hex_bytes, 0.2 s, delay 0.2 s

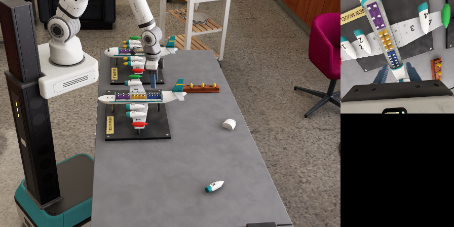R -25 910 1614, 8 100 3, 13 -4 99, 50. Base. Camera 1073, 3 55 83, 100 -5 0

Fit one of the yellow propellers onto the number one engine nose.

6D6A828546BF8BDB6DA94800800800
